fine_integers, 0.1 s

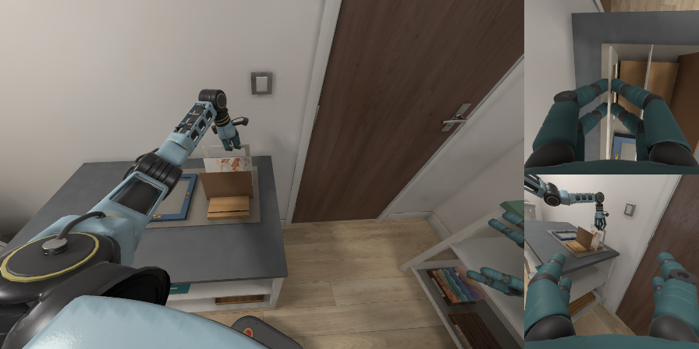R 445 -306 297, 35 94 -7, 91 -32 25, 112, tips 19 -66 131, 19 66 131, -19 66 131, -19 -66 131. L 625 406 177, 22 -11 -97, -85 -51 -14, 0, tips 19 5 129, 19 -8 130, -19 -8 130, -19 4 130. Base. Head 26 46. Camera 126 34 642, 62 30 -72, 44 -90 0
44470,-30577,29699,-14286,-12959,-15949,11170,1857,-6583,13116,1857,6569,13122,-1857,6569,13122,-1857,-6567,13122,62474,40593,17674,-26887,15445,-3901,0,1857,457,12949,1857,-821,13028,-1857,-847,13031,-1857,441,13006,0,0,0,4519,8011

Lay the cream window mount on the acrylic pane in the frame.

44441,-30556,29717,-14285,-12973,-15956,11170,1857,-6583,13117,1857,6567,13123,-1857,6567,13123,-1857,-6567,13123,60655,44160,18832,-27204,14557,-3930,0,1857,-1297,11900,1857,1965,11237,-1857,1943,11239,-1857,-2259,11203,2,-3,0,4510,8009
